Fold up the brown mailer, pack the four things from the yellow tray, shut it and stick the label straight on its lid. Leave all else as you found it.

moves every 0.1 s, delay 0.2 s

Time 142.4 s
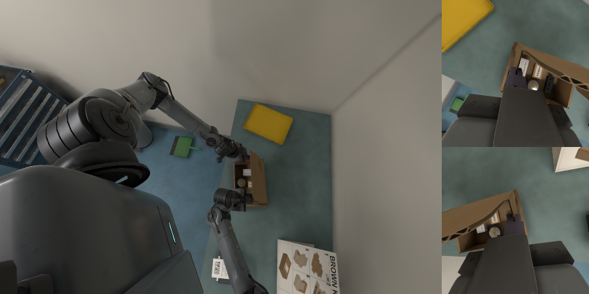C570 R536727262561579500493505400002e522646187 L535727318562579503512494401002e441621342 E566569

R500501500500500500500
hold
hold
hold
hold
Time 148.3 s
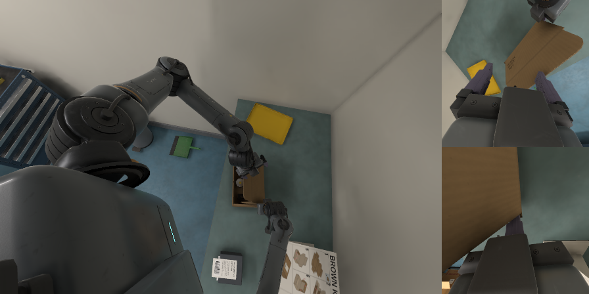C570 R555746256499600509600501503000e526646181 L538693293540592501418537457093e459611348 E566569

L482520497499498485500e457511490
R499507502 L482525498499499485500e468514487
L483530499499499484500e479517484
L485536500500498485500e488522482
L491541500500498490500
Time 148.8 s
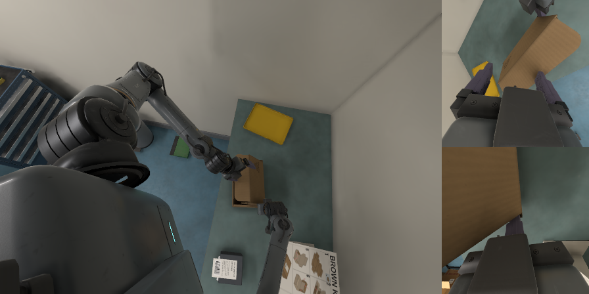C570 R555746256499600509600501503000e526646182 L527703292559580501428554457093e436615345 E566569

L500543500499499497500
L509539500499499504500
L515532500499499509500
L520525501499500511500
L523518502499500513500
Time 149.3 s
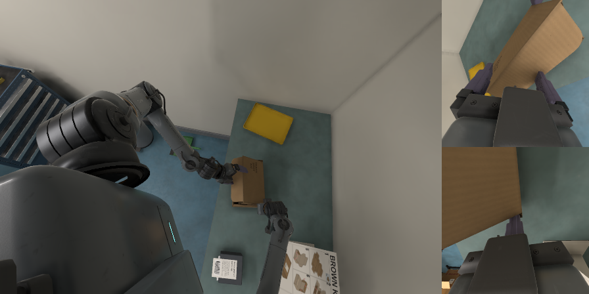C570 R555746256499600509600501503000e526646181 L524725292567574502434561457093e437626336 E566569

L524513503500499513500
L520511503500499512500
L507516503500499512500
L495517503499499514500
L484512502498499520500
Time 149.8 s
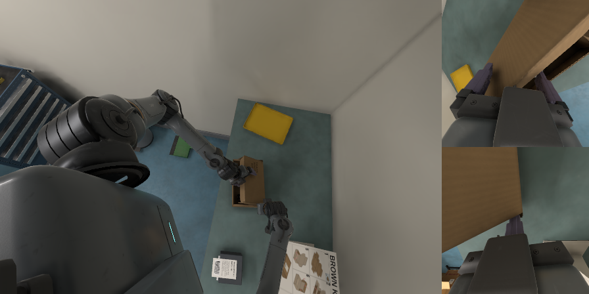C570 R555746256499600509600501503000e526646181 L535735292549587501421544457094e450631333 E566569

L478508501498499524500
L480503501498499522500
L479504501499499519500
L478507501499499516500
L481510501498499512500
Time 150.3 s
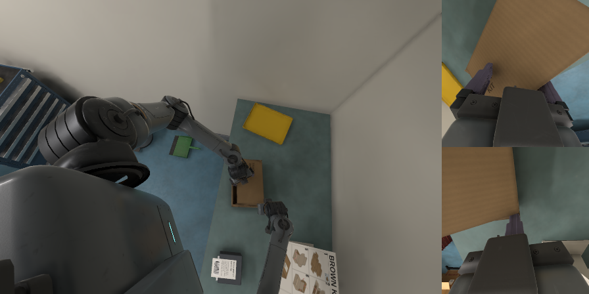C570 R556746256500600509600500503000e526646182 L530739292520598501412518456094e458634329 E566569

L482513501498499510500
L485513501499499507500
L489514501
L491513502500499502500
L494508501
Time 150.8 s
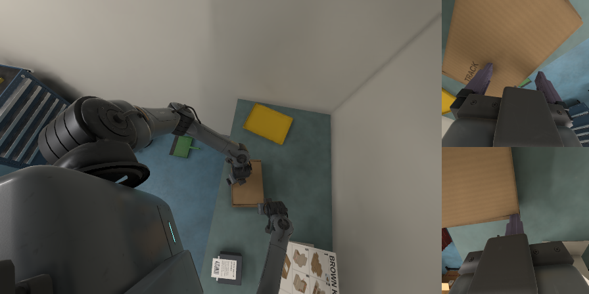C570 R556746257500600509600500503000e526646182 L523743292502600500410501456094e463636324 E566569

hold
hold
R496493499 L497487501
R495477498 L497472501e496492512
R499463490 L500461501e496489514
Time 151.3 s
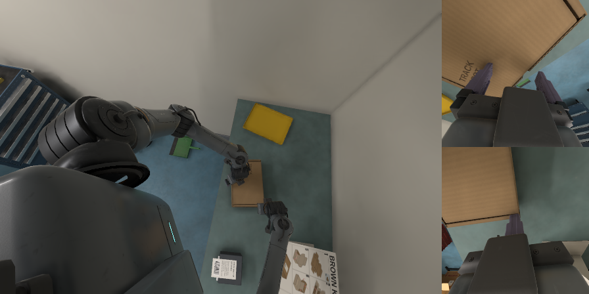C570 R556746257500600509600500503000e526646182 L521746292501600500410501456094e462637323 E566569

R503460482 L502460500
R502476485 L500476500
R500493494 L500493500
hold
hold
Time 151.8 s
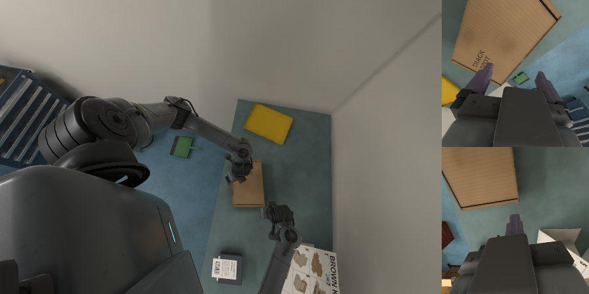C570 R555731252499600509600500502000e520649172 L521730292500600500410500456094e460633329 E566569

hold
hold
R499496498 L484500483
R498491497 L469499466
R496490495 L463499459
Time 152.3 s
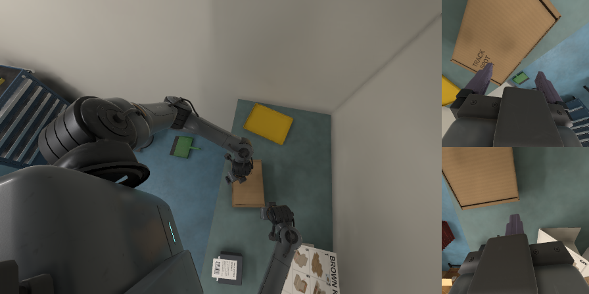C570 R556730251500600509600500502000e520649171 L520729292500600500410500455094e460633329 E566569

R497490497 L466499461
R498489498 L466499461
R497490497 L464499461
R497490497 L465499461
R497490497 L465499461
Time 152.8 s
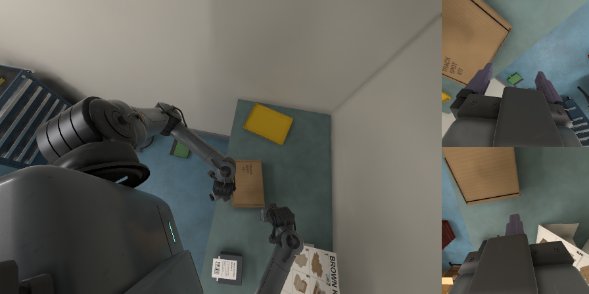C570 R554724249500600509600500502000e517650170 L501729270500600500410500456094e451637325 E566569

R497490497 L465498461
R498490497 L465498461e494506491
R497490497 L466499461e500505491
R498490497 L465499461e503506490
R498490497 L464499462
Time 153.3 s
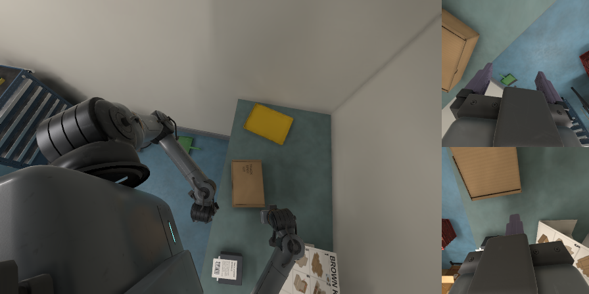C570 R553719248500600509600500502000e512651169 L481728248500600500410500456094e444641319 E566569

R497490497 L466499462
R497489497 L466499462
R497490497 L465498461
R497490497 L464498461
R498491497 L468499464
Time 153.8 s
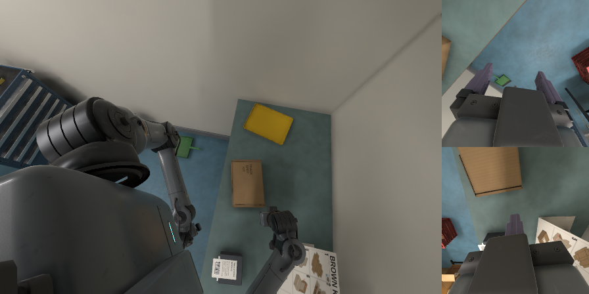C570 R551713246500600509600500502000e505652171 L462727226500600500410500456094e448645311 E566569

R499495498 L481499478
L494499493
R500500501 L500500501
hold
hold
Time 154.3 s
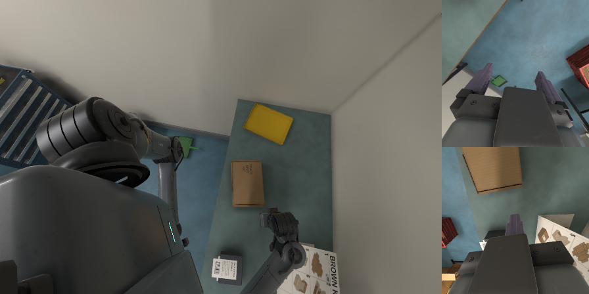C570 R550710245500600509600500502000e501652173 L451726214500600500410500456094e452649301 E566569

hold
B501499503
B502496512
B502491526
B503487539
B505483551
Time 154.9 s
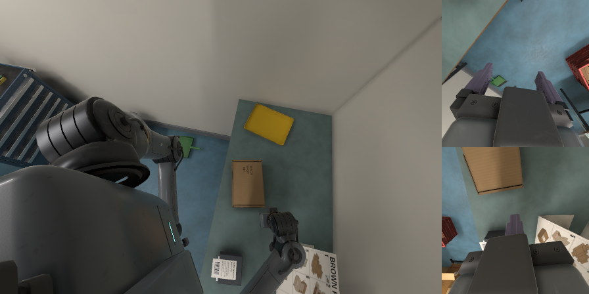C570 R550710245500600509600500502000e501652172 L451726214500600500410500456094e452649301 E566569

B507480560
B507478566
B507476570
B508476573
B508476572
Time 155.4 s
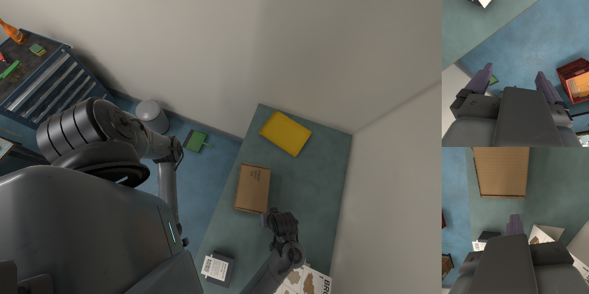C570 R550710245500600509600500502000e501652172 L451726214500600500410500456094e452649301 E566569

B507478567
B506480561
B505483552
B504486542
B503490530
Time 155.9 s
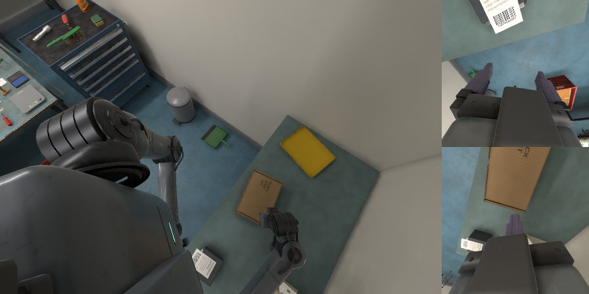C570 R550710245500600509600500502000e501652173 L451726214500600500410500456094e452649301 E566569

B502495516
hold
hold
hold
hold
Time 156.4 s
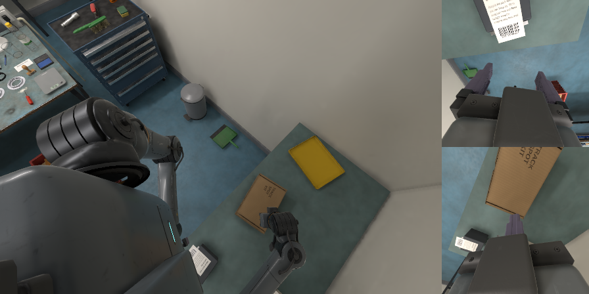C570 R550710245500600509600500502000e501652173 L451726214500600500410500456094e452649301 E566569

hold
R500502500 L500502500
R500508500e500508500 L500508500e500508500
R500516500e499517501 L500516500e500517500
R500521500e499521500 L500521500e500521500
R500520500e500520500 L500520500e499520500
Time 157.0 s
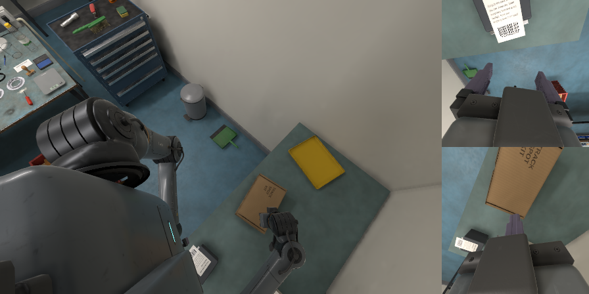C570 R550710245500600509600500502000e502652172 L451727214500600500410500456094e452649301 E566569

R500515500e499517502 L500515500e499517501
R500507500e498510502 L500507500e499510501
hold
hold
hold
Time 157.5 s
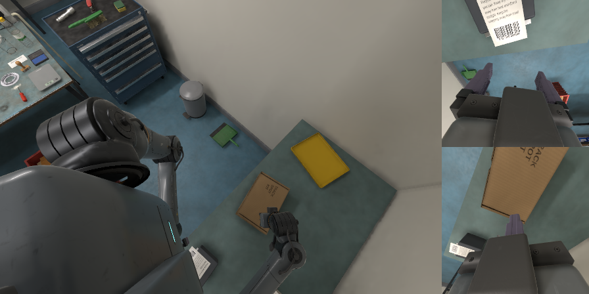C570 R550709245500600509600500502000e501652173 L451726214500600500410500456094e452649301 E566569

hold
R500500500500489498500 L501500499496491496460
R500500500500478497500 L502501497493483492460
R502500500501475496500 L504501498491481492460
R501500499501476496500 L502500498491481493460
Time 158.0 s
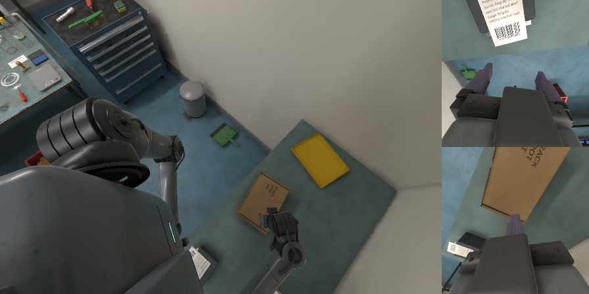C570 R550709245500600509600499509000e502652172 L451726214502600498413501451094e455648302 E566569

R499501499500482498500 L501500499493485495462
R499501500500487499500 L501500500494490497500
R500500501500490498500 L500500500495492497500
R501499500500490498500 L499500496495493498500e498501496
R500500499500489499500 L501500497495492498500e471508505
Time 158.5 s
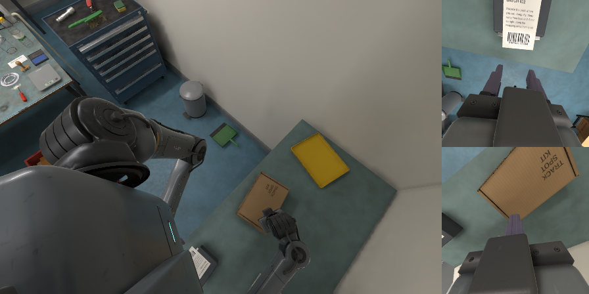C570 R550710245502599510589494546000e506652171 L452726213517598486432501426046e475644300 E566569

R498501500500484498500 L500501501492487496500e462509506
R499500500500478496500e507500493 L501501502489483494500e466507502
R502499499500476495500e504500492 L504499499488482494500e466505503
R500501499500475496500 L503499499487482495500e462503506
R500501500499475496500e508499493 L502500499486482495500e459500509
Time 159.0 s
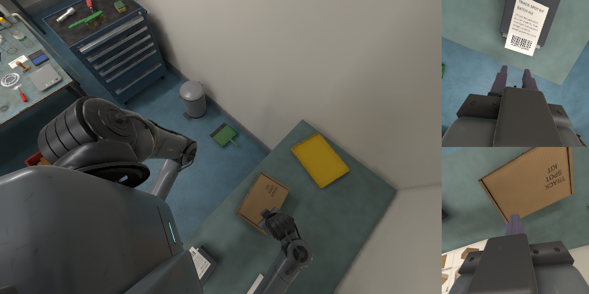C570 R550709245504599511571489569000e510652169 L453726212527594477450494414035e463647301 E566569

R501500500499475496500 L502500499485482496500e458498510
R499500499499475496500 L500499499484483497500e460496510
R500500499499476495500 L502499499483484497500e463494508
R500500499499476495500 L502499499483484497500e465493506
R500500500499475496500 L501499498483485498500e467492503
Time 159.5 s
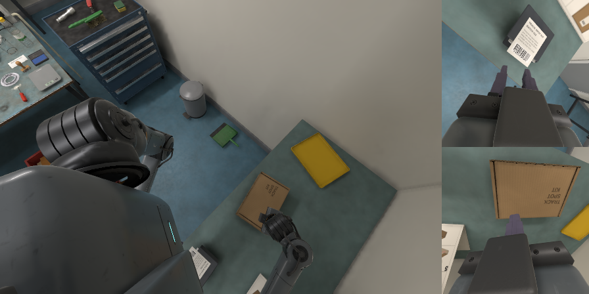C570 R550709244506599512529486595000e515651165 L454726211544583465481471406035e442647305 E566569

R500500500499475496500 L501499499482486499500e473493502
R501500500499476495500 L502499500481486499500
R500500499498476495500 L501498499481487500500
R500499499498475496500 L501498498480488500500
R500500500498475496500 L501499499480488500500
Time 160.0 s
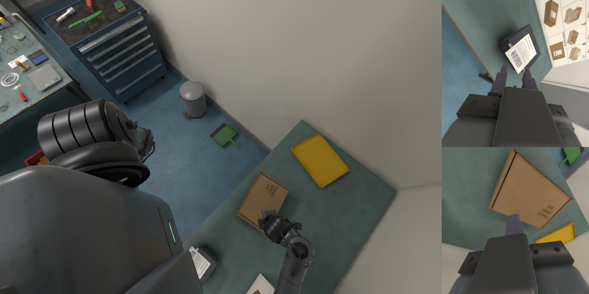C570 R550710244509599514481488598000e527647160 L455725211558567454505441419035e426644307 E566569

R501500500498476495500 L501498499480489501500
R500500499498476495500e514493494 L501497499479490501500
R500500500498475495500 L501498499479490501500
R500500500498476495500 L501498499479491502500
R500500499498478495500 L501498499480493502500e495502487
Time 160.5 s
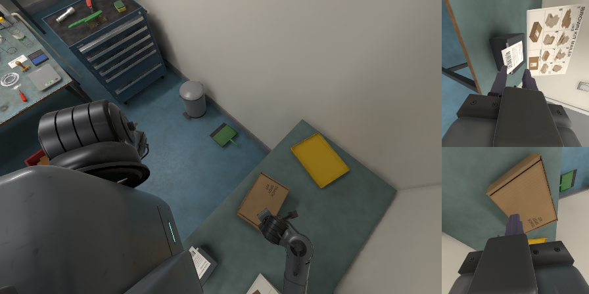C570 R550710244512598515437496578000e537643157 L456724210569548446521415451035e422643304 E566569

R500500500499486497500 L501499500487496501500
hold
hold
hold
hold
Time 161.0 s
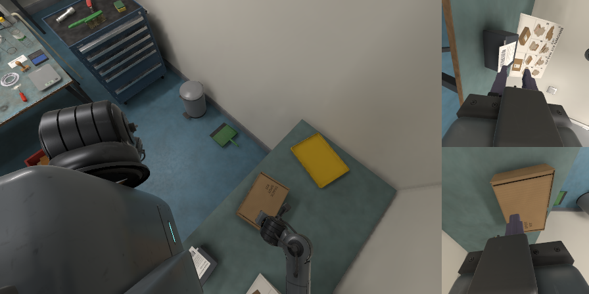C570 R550710244514598516416503555000e543640156 L456724210574534442527406479035e419644299 E566569

hold
hold
R499500500
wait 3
L504513496497500496500
L508524492494500492500
L509524489494500492500
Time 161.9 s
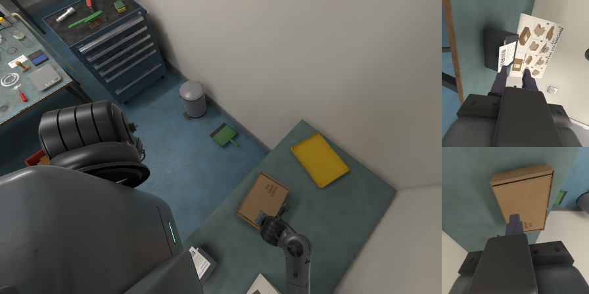C570 R550710244513598516416502555000e542640156 L456724210574534442527406479035e419644299 E566569

L508522492495501493500e499504439
L506520494496501495495e505501441
L508514491e511501458
L511507489e511501479
L508504495e506501493
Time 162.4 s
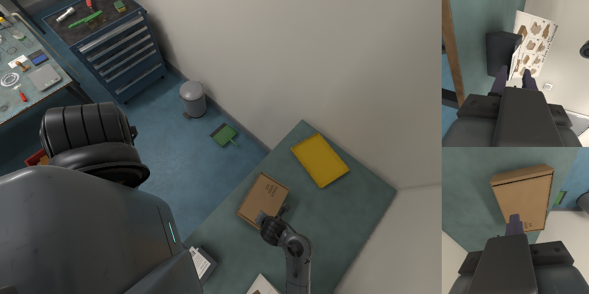C570 R550710244513598516416502555000e542640156 L460735206577517438513402489035e419647268 E566569

L502502500500500500500
hold
L500500499500500500470
hold
L500500500
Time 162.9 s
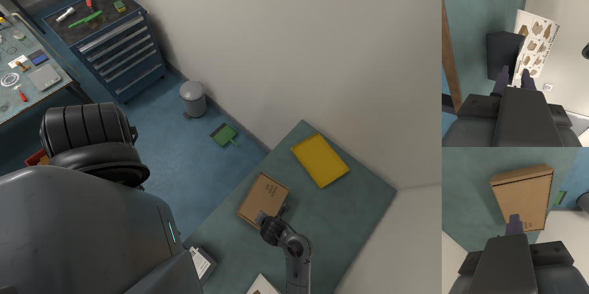C570 R550710244513598516416502555000e542640156 L463737203577517438513401489030e423647262 E566569

hold
L501500501
L500491502
L499478503
L495468506
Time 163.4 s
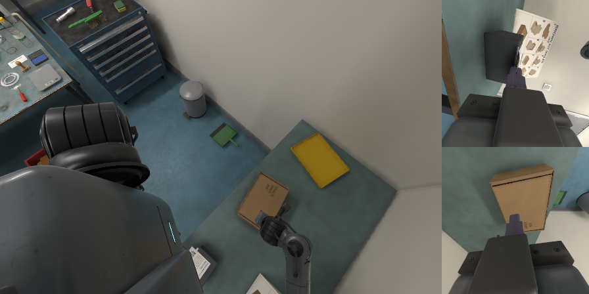C570 R550710244513598516416502555000e542640156 L464737202577516438513401490000e422647263 E566569

L491466507
L493478503
hold
hold
hold
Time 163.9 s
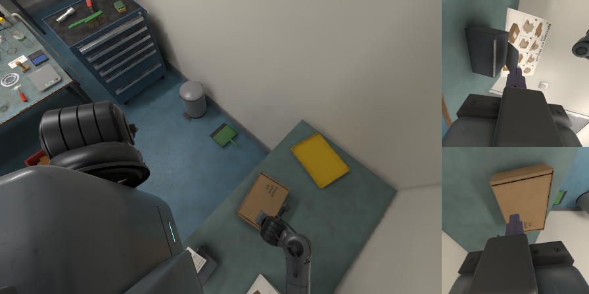C570 R550710244513598516416502555000e542640155 L461723205577518438514402489000e420647287 E566569

L518495513500499500500
L536491524e520500535
L544492531500499500500e524499536
L542495529500498500500e522497530
L541497528e520497526
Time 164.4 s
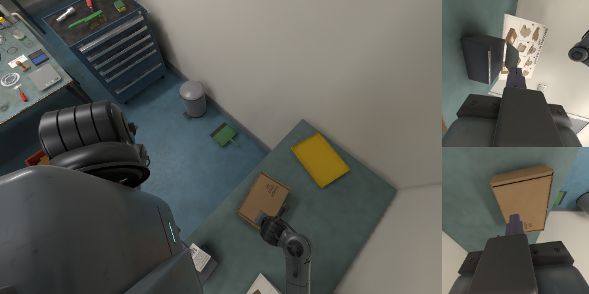C570 R550710244513598516416502555000e542640156 L469721210577518439514402489000e424647295 E566569

L542498529500499500500e520496524
L544498530499498499500e519495521
L543499529e518495518
L542499528500498500500e518494517
L542499529e518493516
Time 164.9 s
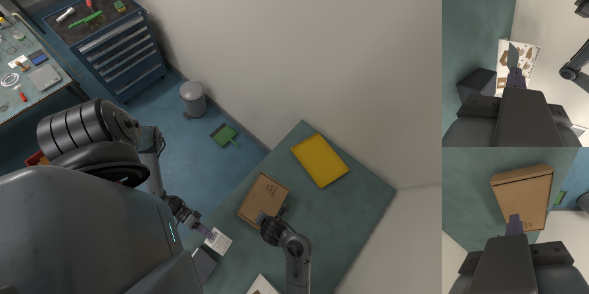C570 R550710244514598516416502555000e542640155 L493719226579517442514401490000e436645310 E566569

R500500500 L542500529500499500500e518494514
L542500529500498500500e517494512
L543500529e517495510
L542501528500499500500e517495508
L542501529500498500500e518496505
